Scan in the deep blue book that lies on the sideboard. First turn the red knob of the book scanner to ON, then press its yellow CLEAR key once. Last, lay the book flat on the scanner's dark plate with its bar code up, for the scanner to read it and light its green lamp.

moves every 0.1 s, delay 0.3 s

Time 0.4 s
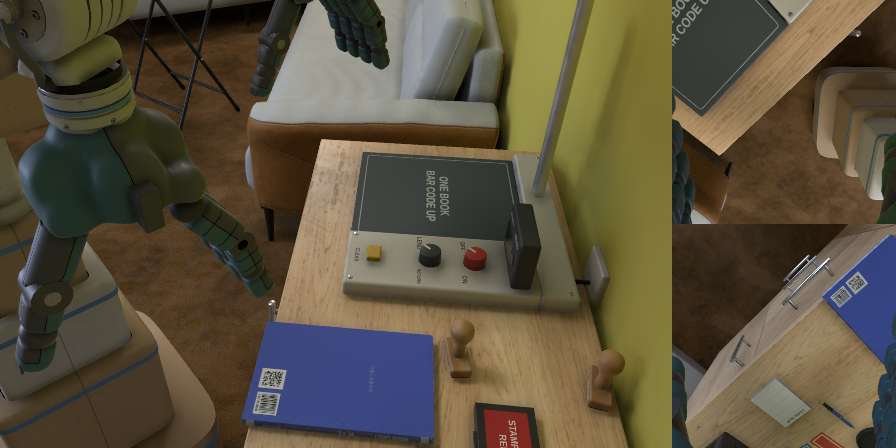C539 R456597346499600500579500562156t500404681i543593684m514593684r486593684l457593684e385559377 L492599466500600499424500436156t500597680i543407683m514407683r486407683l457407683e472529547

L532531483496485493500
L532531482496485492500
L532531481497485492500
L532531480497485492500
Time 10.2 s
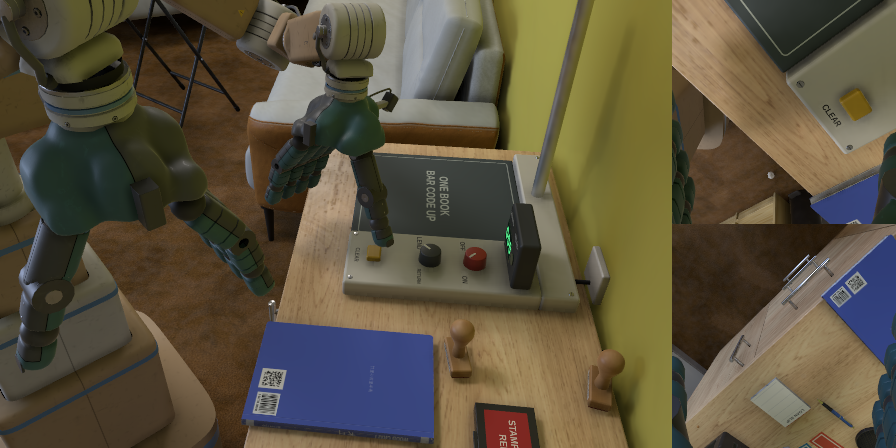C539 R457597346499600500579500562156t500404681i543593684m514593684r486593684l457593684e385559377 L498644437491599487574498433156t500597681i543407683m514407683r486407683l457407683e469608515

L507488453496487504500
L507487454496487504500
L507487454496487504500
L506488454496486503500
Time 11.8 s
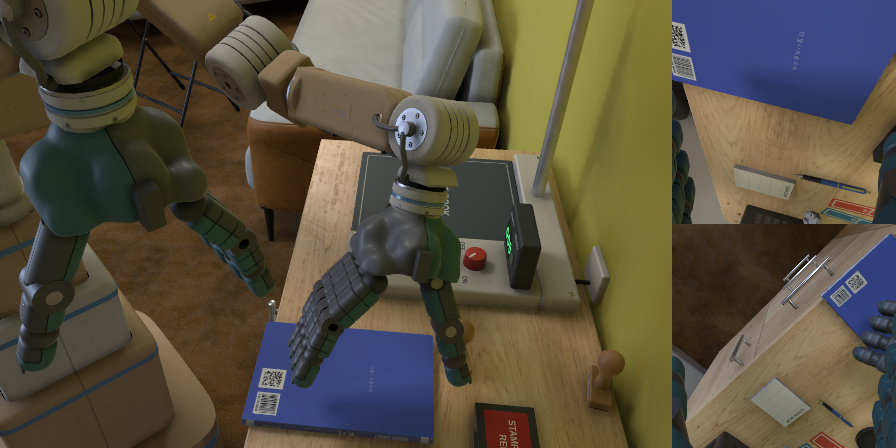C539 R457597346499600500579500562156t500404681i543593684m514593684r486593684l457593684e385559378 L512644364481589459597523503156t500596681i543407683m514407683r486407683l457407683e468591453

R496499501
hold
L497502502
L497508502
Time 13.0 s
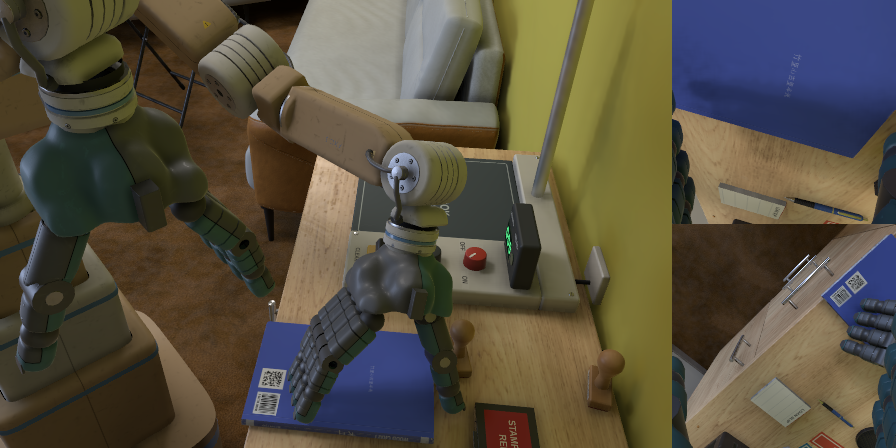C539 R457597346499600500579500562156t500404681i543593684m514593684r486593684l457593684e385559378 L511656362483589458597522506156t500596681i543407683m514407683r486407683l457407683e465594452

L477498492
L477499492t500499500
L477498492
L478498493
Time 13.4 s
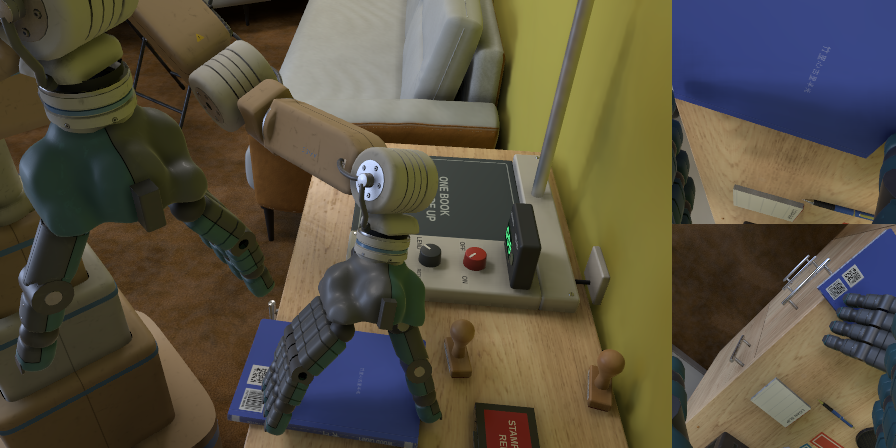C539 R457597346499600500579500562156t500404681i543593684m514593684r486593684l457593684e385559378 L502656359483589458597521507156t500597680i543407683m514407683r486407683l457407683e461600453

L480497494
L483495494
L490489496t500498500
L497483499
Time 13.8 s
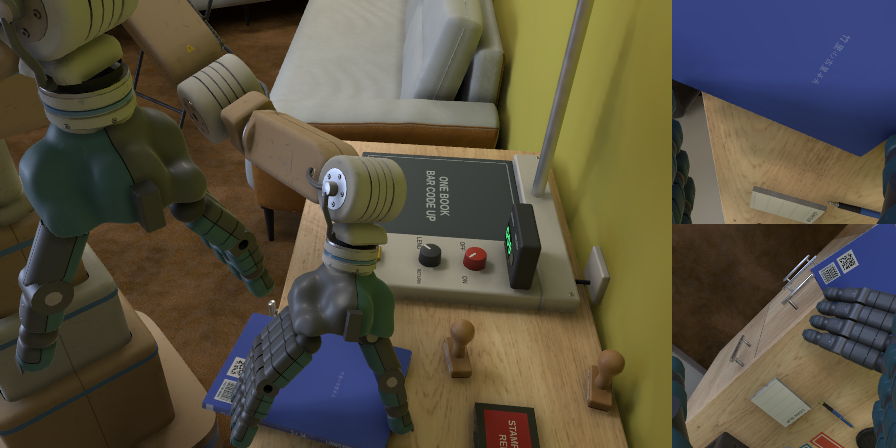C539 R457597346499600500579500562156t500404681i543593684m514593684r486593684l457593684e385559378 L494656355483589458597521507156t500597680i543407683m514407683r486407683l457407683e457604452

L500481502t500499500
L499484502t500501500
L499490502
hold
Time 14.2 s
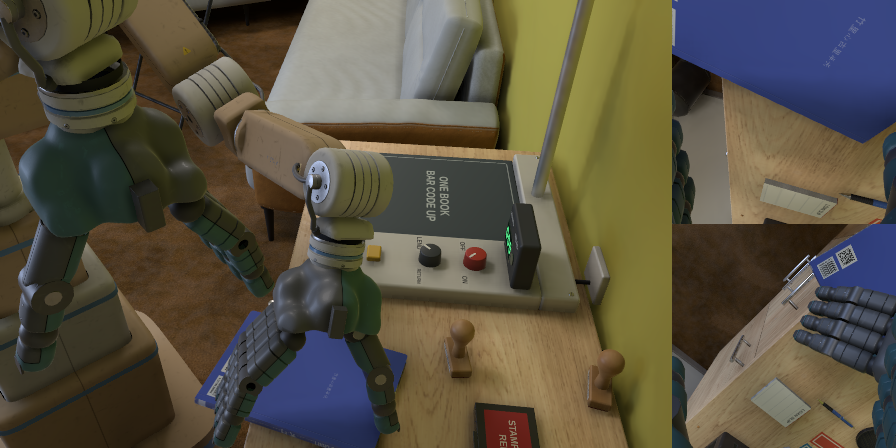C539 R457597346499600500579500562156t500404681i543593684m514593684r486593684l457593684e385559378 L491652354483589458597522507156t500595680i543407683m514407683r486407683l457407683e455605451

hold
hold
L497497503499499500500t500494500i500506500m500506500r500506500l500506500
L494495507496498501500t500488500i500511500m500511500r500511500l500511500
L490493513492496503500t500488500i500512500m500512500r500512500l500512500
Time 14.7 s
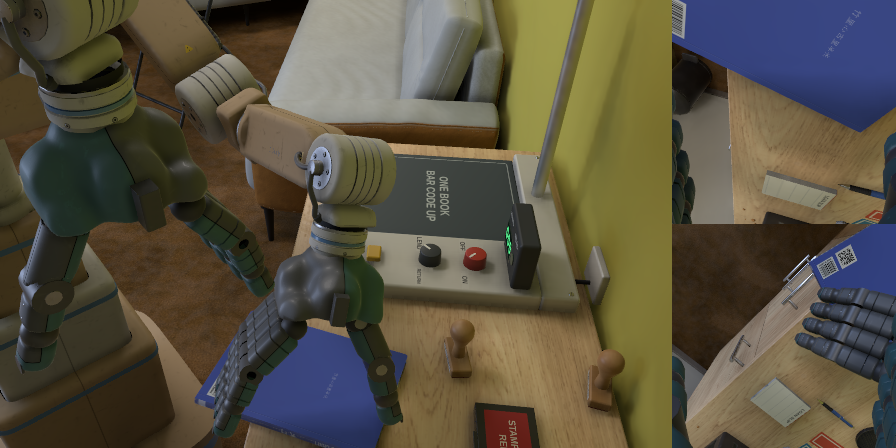C539 R457597346499600500579500562156t500404681i543593684m514593684r486593684l457593684e385559378 L491649354483589458597522507156t500597680i543407683m514407683r486407683l457407683e456604451

L484491519489494504500t500489500i500511500m500511500r500511500l500511500
L476490524486493506500t500490500i500511500m500511500r500511500l500511500
L469490526484493508500t500490500i500511500m500511500r500511500l500511500
L464490525482493511500t500490500i500511500m500511500r500511500l500511500
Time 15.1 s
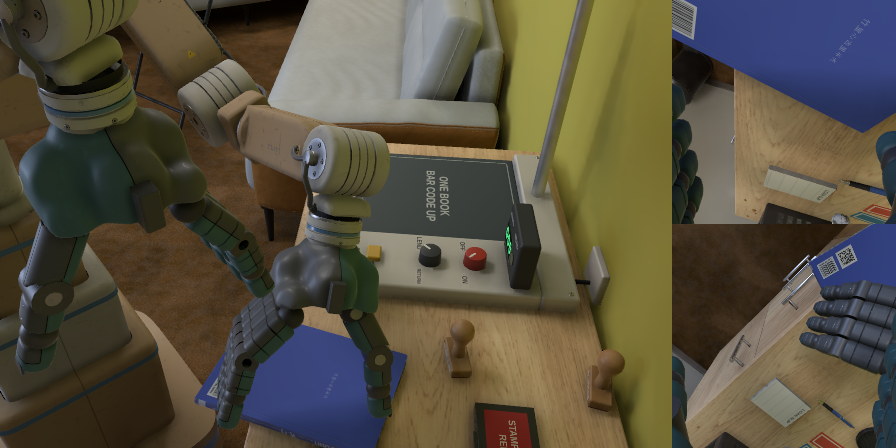C539 R457597346499600501579500562156t500404681i543593684m514593684r486593684l457593684e385559378 L489647357483586452597524509146t500588681i543416684m514416684r486416684l457416684e456609457

L462490521481492513500t500490500i500511500m500511500r500511500l500511500
L463490518481491515500t500490499i500511500m500511500r500511500l500511500
L465489515481490517500t500491499i500511500m500511500r500511500l500511500
L467488516482488518500t500490500i500511500m500511500r500511500l500511500
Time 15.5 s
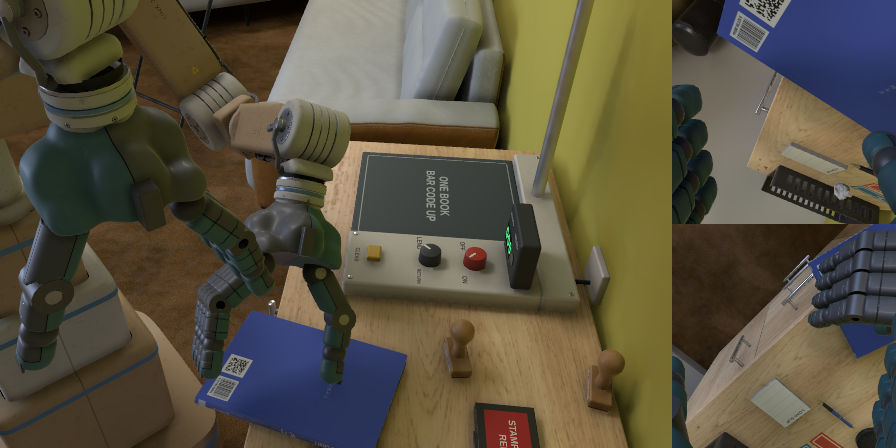C539 R457597346499600501579500562156t500404681i543593684m514593684r486593684l457593684e385559378 L477643367481570431592537513122t500577681i543429684m514429684r486429684l457429684e449625479

L469489517483487519500t500489500i500511500m500511500r500511500l500511500
L469493521485487521500t500489500i500511500m500511500r500511500l500511500
L469497525486487522500t500489500i500511500m500511500r500511500l500511500
L470505529488487522500t500489500i500512500m500512500r500512500l500512500
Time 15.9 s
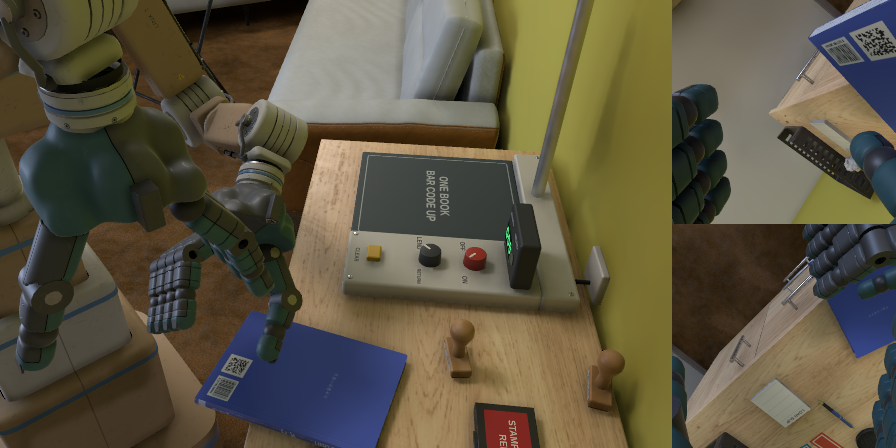C539 R457597346499600501579500562156t500404681i543593684m514593684r486593684l457593684e385559378 L463638374480544412578561513100t500567681i543441684m514441684r486441684l457441684e434636499

L473514531489487522500t500489500i500512500m500512500r500512500l500512500
L478524530490487522500t500489500i500512500m500512500r500512500l500512500
L485531528492486520500t500488500i500506500m500506500r500506500l500506500
L494535525494484518500t500488500i500506500m500506500r500506500l500506500
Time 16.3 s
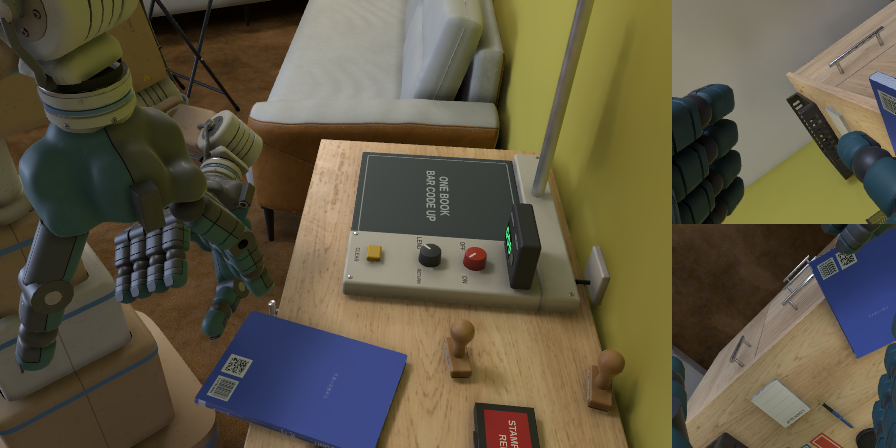C539 R456597346499600501579500562156t500404681i543593684m514593684r486593684l457593684e385559378 L450637385489520403552585512077t500556681i543454684m514454684r486454684l457454684e408641514

L504536521495482516500t500488500i500505500m500505500r500505500l500505500
L514534516496480513500t500497499i500503499m500503499r500503499l500503499
L522529513497480511500t500490498i500507499m500507499r500507499l500507499
L525522509499482508500t500495500i500501500m500501500r500501500l500501500
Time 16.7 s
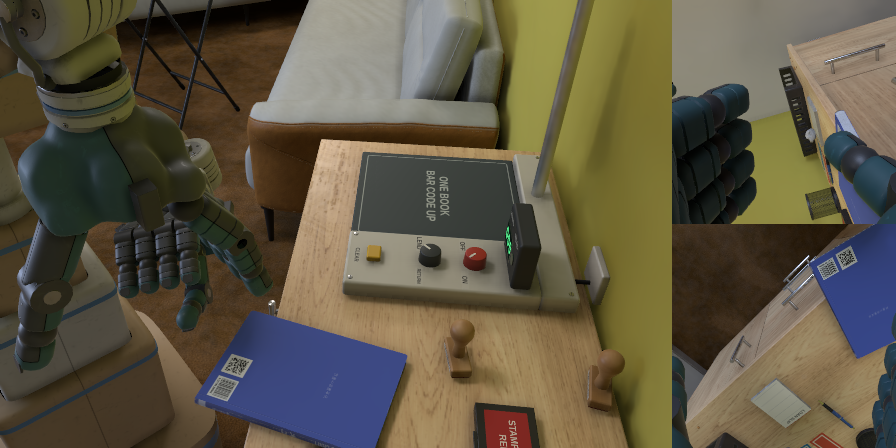C539 R456597346499600501579500562156t500404681i543593684m514593684r486593684l457593684e385558378 L445649397508507401522597508056t500545681i543464684m514464684r486464684l457464684e381638521

L524516507500485506500t500493499i500503500m500503500r500503500l500503500
L518508504500489504500t500487497i500504499m500504499r500504499l500504499
L512504502500493502500t500499500i500498500m500498500r500498500l500498500
L505500500t500502501
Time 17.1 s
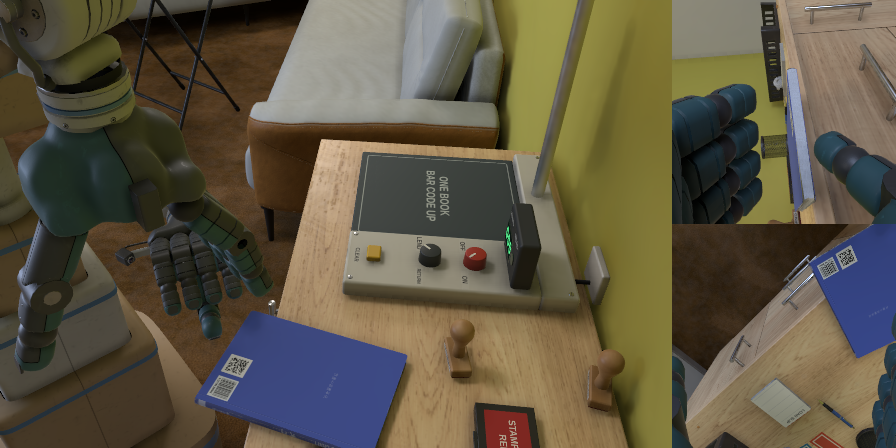C539 R456597346499600500579500562156t500404681i543593684m514593684r486593684l457593684e385558378 L454663403535506406502600507042t500537680i543470683m514470683r486470683l457470683e373636520

L501499500501499500500
L499498500
hold
Lt500497500i500503500m500503500r500503500l500503500
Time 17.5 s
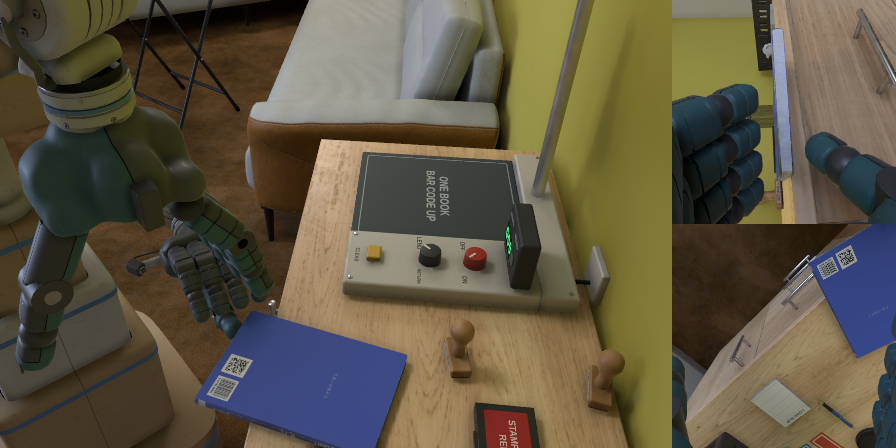C539 R456597346499600500579500562156t500404681i543593684m514593684r486593684l457593684e385558378 L460666404545507411497600506037t500532679i543469683m514469683r486469683l457469683e373637518

L500498497t500495500i500505500m500505500r500505500l500505500
L502498492
L506498486499500500500t500495500i500505500m500505500r500505500l500505500
L508498483t500495500i500505500m500505500r500505500l500505500
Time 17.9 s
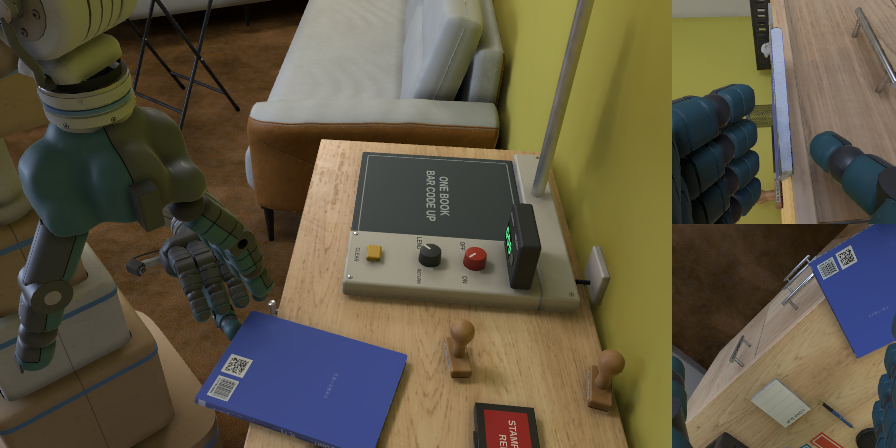C539 R456597346499600500579500562156t500404681i543593684m514593684r486593684l457593684e385558378 L460666404545508411497600507041t500535681i543468683m514468683r486468683l457468683e373637518

L509498480t500495500i500505500m500505500r500505500l500505500
L509499479t500495500i500505500m500505500r500505500l500505500
L509498480t500495500i500505500m500505500r500505500l500505500
L509499482t500495500i500505500m500505500r500505500l500505500
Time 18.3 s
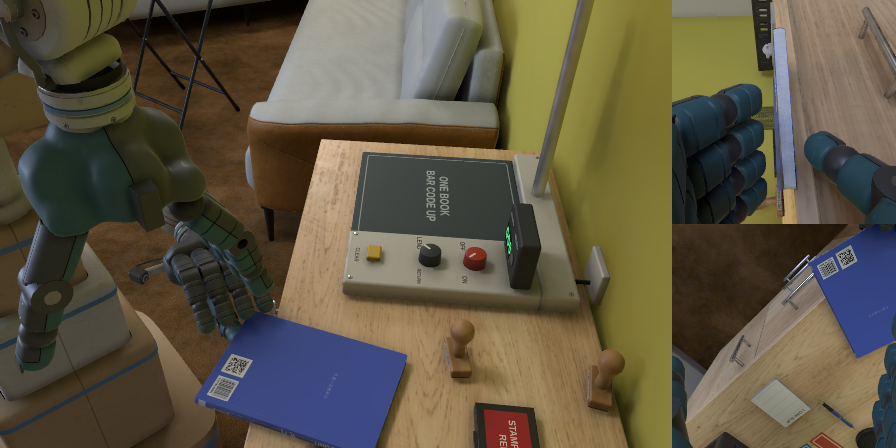C539 R456597346499600500579500562156t500404681i543593684m514593684r486593684l457593684e385558378 L463665399545507411497600506030t500530680i543474683m514474683r486474683l457474683e377638514

L506499486t500495500i500505500m500505500r500505500l500505500
L503498491t500495500i500505500m500505500r500505500l500505500
R497498501 Lt500495500i500505500m500505500r500505500l500505500
L499498499t500499500i500505500m500505500r500505500l500505500
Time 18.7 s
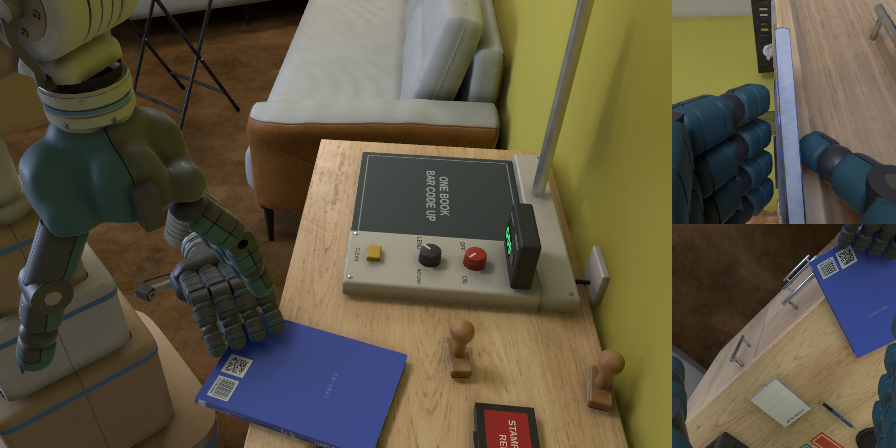C539 R456597346499600500579500562156t500404681i543593684m514593684r486593684l457593684e385558378 L468666390545507411497600506019t500525680i543480683m514480683r486480683l457480683e383641508

Lt500501500i500505500m500505500r500505500l500505500
Li500499500m500499500r500501500l500505500
Lt500493497i500501499m500501499r500501499l500501499
Lt500483494i500504498m500504498r500504498l500504498
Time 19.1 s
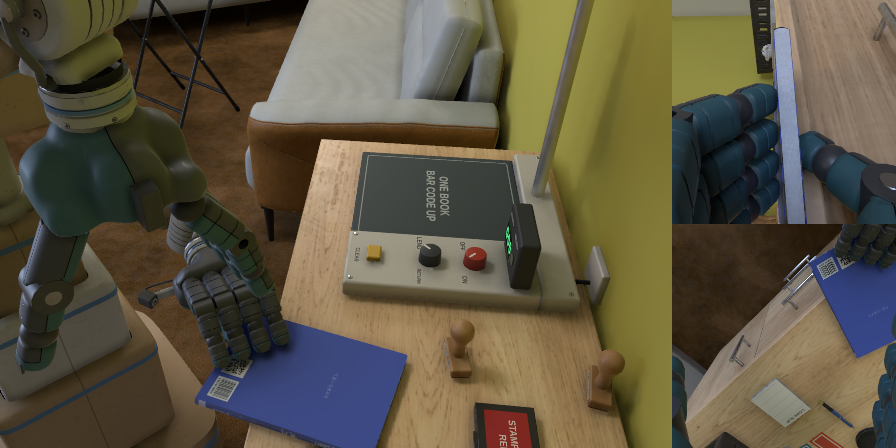C539 R457597346499600500579500562156t500404681i543593684m514593684r486593684l457593684e385558378 L469666387545507411497600506011t500522681i543485683m514485683r486485683l457485683e385641506

L499498500t500475489i500508496m500508496r500508496l500508496
L499496500t500475489i500510496m500510496r500510496l500510496
L499491501499500499500
L499485501497500498500
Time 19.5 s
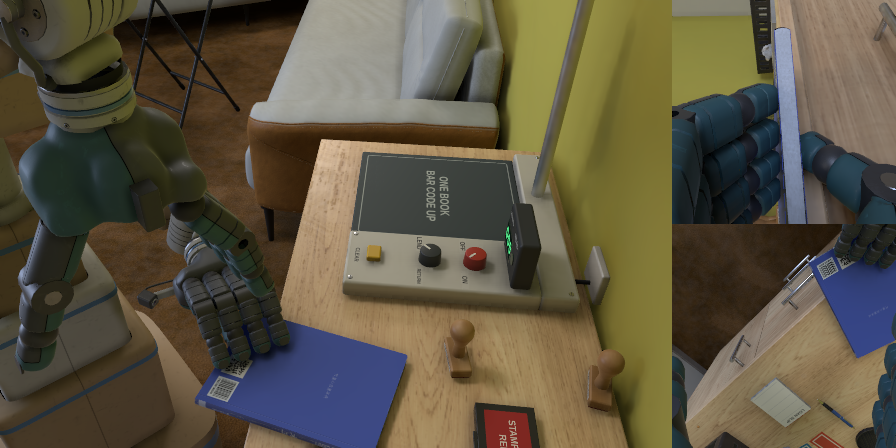C539 R457597346499600500579500562156t500404681i543593684m514593684r486593684l457593684e385558378 L469666387545507411497600506009t500521680i543486683m514486683r486486683l457486683e385641506

L499479502495500497500
L500472503493500496500t500478490
L500468503491500495500
L500465503489500494500
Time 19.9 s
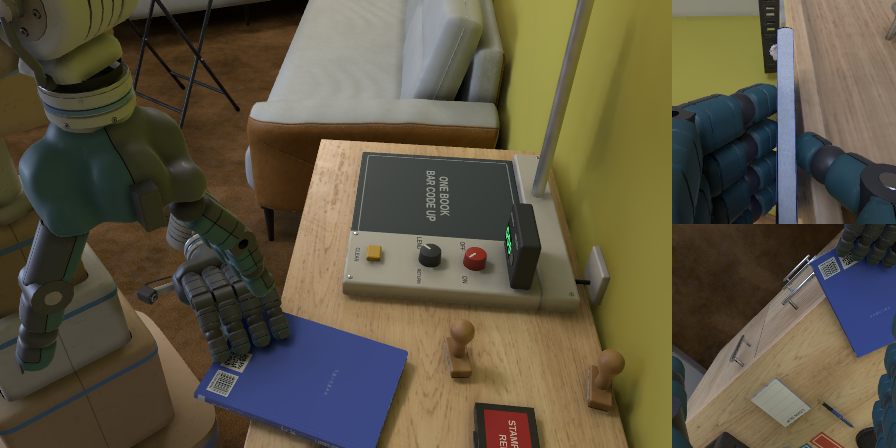C539 R457597346499600500579500562156t500404681i543593684m514593684r486593684l457593684e385558378 L469662388545503411498600503007t500519679i543486683m514486683r486486683l457486683e385641507

L501465504488499494500t500481492i500512495m500512495r500512495l500512495
L501469503489499494500
L500475502492500495500
L499482501495500496500
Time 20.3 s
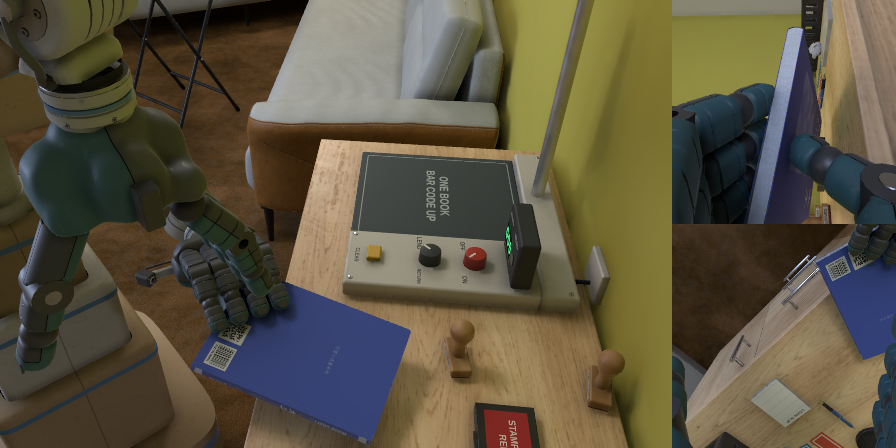C539 R457597346499600500579500562156t500404681i543593684m514593684r486593684l457593684e385558378 L470649389545488411505599489006t500517678i543485684m514485684r486485684l457485684e385641508

L499489501497500497500
hold
L498496500t500482493i500513494m500513494r500513494
L498497500499500499500
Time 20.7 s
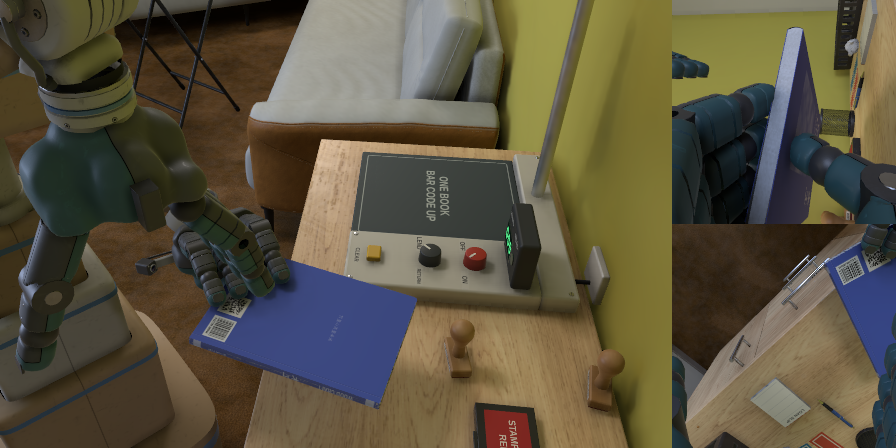C539 R457597346499600500579500562156t500404681i543593684m514593684r486593684l457593684e385558378 L471640390544478413510597480006t500517678i543485684m514485684r486485684l457485684e386641508

hold
hold
L499497505500500499500
L500496511502500500500
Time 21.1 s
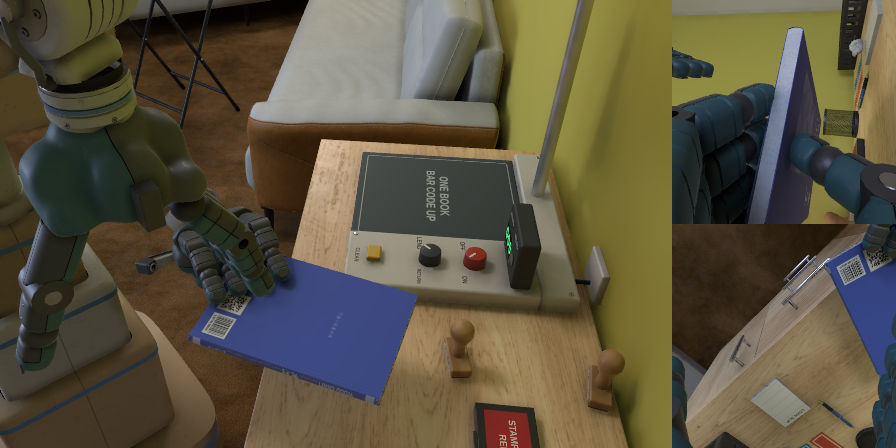C539 R457597346499600500579500562156t500404681i543593684m514593684r486593684l457593684e385558378 L471640390544476413511597479006t500517678i543485684m514485684r486485684l457485684e386641508

L502496521504500501500
L504496531505499502500t500483494l500513494
L506496541505498502500
L508496548504498501500
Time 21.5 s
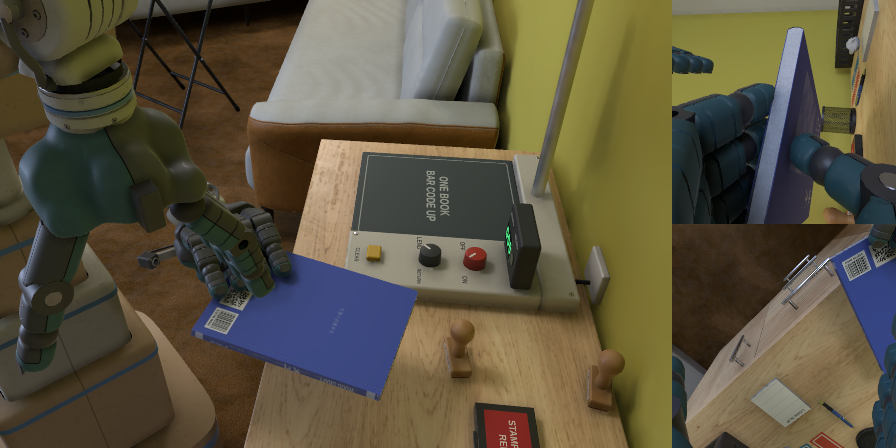C539 R457597346499600501579500562156t500404681i543593684m514593684r486593684l457593684e385558378 L471639393544479413510598481006t500517678i543485684m514485684r486485684l457485684e386641510

L509496551502497500500
L509497551500496500500
L509497551500495499500
L509498552499495498500
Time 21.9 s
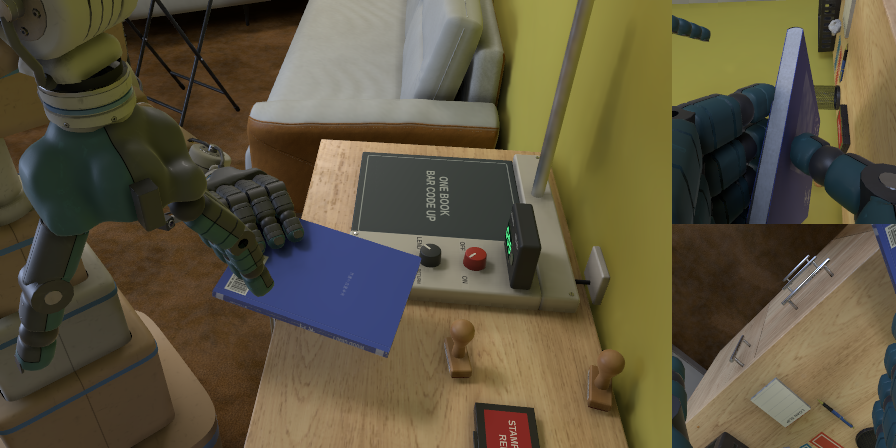C539 R457597346499600500579500562156t500404681i543593684m514593684r486593684l457593684e385558378 L475639412546488412506599489006t500517678i543485684m514485684r486485684l457485684e386638527

L509498552499495498500
L509498553499494499500
L510498553499494499500
L511499552499494498500t500484495i500513494m500513494r500513494
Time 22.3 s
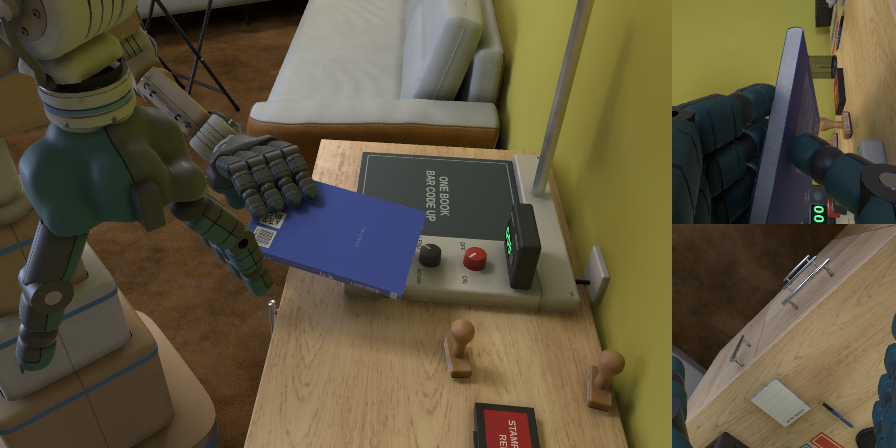C539 R457597346499600500579500562156t500404681i543593684m514593684r486593684l457593684e385558377 L479639435551489415506599490006t500517678i543485684m514485684r486485684l457485684e391628549

L515498548499494498500
L521498544499494498500
L529498536500494499500
L536498530500494499500
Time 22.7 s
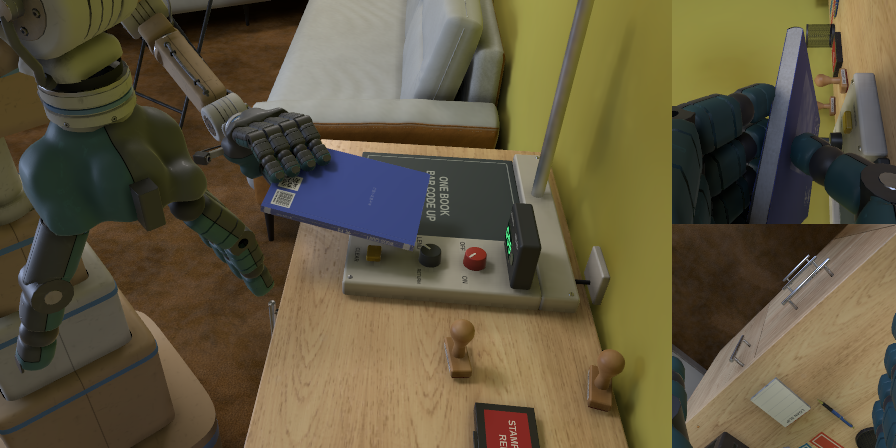C539 R457597346499600500579500562156t500404681i543593684m514593684r486593684l457593684e385558377 L484639458556490418505599491006t500518678i543485684m514485684r486485684l457485684e396614567

L542497523501494500500
L545497518502494500500
L543498515503494501500
L539499514504495503500
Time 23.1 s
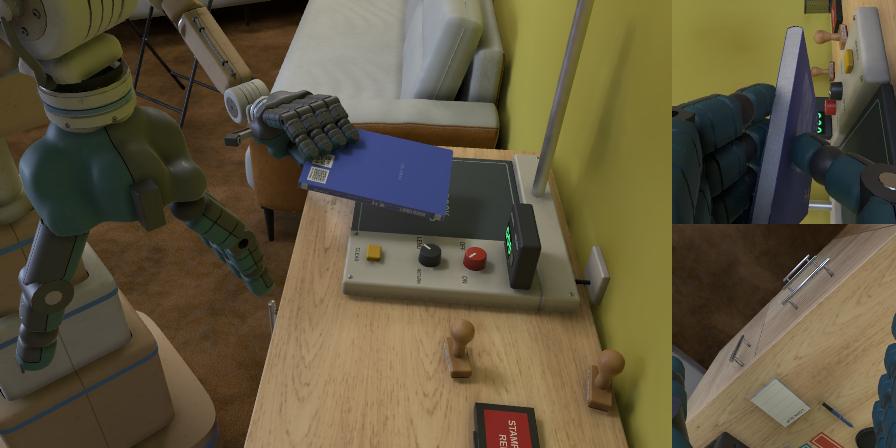C539 R457597346499600500579500562156t500404681i543593684m514593684r486593684l457593684e385558377 L498640472560492421505600493007t500518678i543486684m514486684r486486684l457486684e408602576

L532501511507496505500
L524502508510497507500
L516503505512497508500
L509503503513498509500
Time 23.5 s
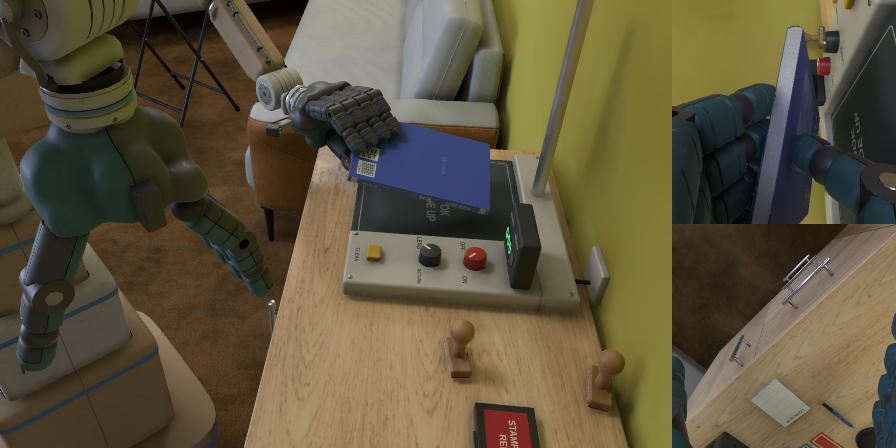C539 R457597346499600500579500562156t500404681i543593684m514593684r486593684l457593684e385558377 L516640478564500424499600500007t500518679i543486684m514486684r486486684l457486684e423594578

L504502501511499509500
L501500500509499507500
L500499501507500505500
L499499500505500503500
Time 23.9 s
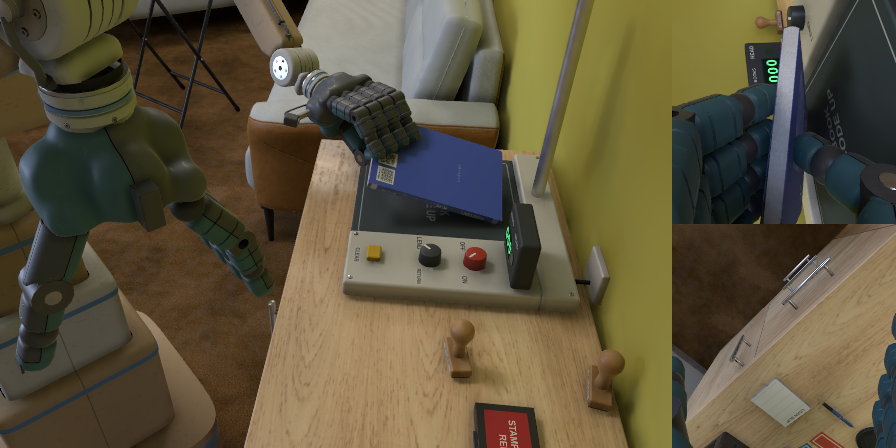C539 R457597346499600500579500562156t500404681i543593684m514593684r486593684l457593684e385558377 L522643480564523427484597517007t500519679i543487683m514487683r486487683l457487683e435580579

hold
hold
Lt500480492i500510496m500510496r500510496l500510496
hold
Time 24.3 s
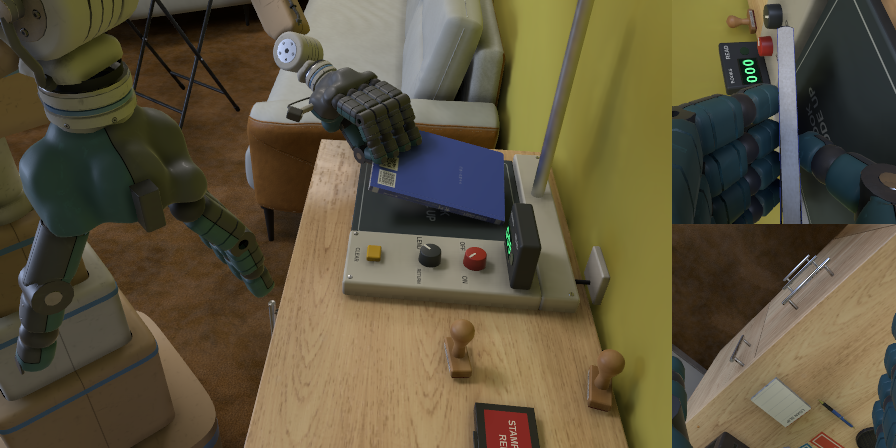C539 R457597346499600500579500562156t500404681i543593684m514593684r486593684l457593684e385558377 L522645480562535430477594526007t500521680i543488682m514488682r486488682l457488682e442570578

hold
hold
hold
hold
hold
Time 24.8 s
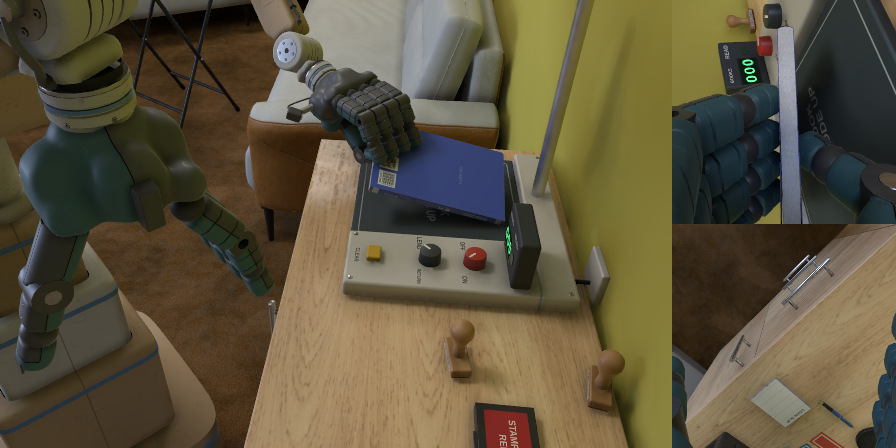C539 R457597346499600500579500562156t500404681i543593684m514593684r486593684l457593684e385558377 L522645480562534430477594526007t500521680i543488682m514488682r486488682l457488682e442570578

L499497499501500501500t500490497i500505498m500505498r500505498l500505498
L499497498502500502500t500501500i500501500m500501500r500501500l500501500
L499496497504500503500i500499500m500499500r500499500l500499500
L499495496505500503500t500501500i500498500m500498500r500498500l500498500
L500494496505500504500t500501500i500497500m500497500r500497500l500497500
